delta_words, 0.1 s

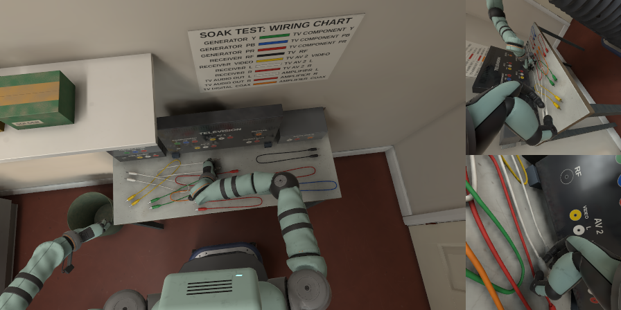R -67 1217 289, 38 91 15, -23 -7 97, 8, tips 14 25 90, 15 55 91, 5 37 63. L -458 1094 63, -16 91 37, -91 0 -41, 9, tips 15 -24 91, 15 -55 91, 5 -36 62. Base. Camera 1218, 0 96 28, 100 0 0

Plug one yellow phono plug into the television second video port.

R right 1 down 8 tipaway 0 close 5t501503500i500495500m499500500 L away 1 tipaway 0 open 1t500500500i500500500m500500500 B500500500
